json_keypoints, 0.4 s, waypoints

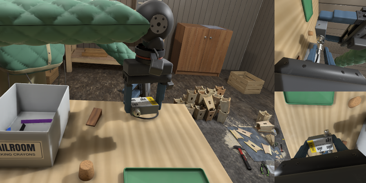R 913 -43 108, 4 -2 -100, -45 -89 0, 75. L 848 -36 106, 35 -93 -11, -9 -15 98, 25. Camera 1194 -401 372, -58 68 -44, 72 69 10
{"right": {"points": [909.1, -41.0, 227.5, 934.6, -1.1, 107.6, 892.2, -85.7, 107.7]}, "left": {"points": [806.2, 75.5, 118.9, 846.0, -39.5, 127.9, 849.9, -32.8, 83.3]}}

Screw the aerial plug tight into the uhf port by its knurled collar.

{"right": {"points": [909.0, -40.4, 227.9, 931.6, -6.1, 107.9, 894.9, -79.4, 108.1]}, "left": {"points": [801.5, 66.3, 145.3, 844.0, -43.7, 118.4, 851.2, -30.3, 92.2]}}
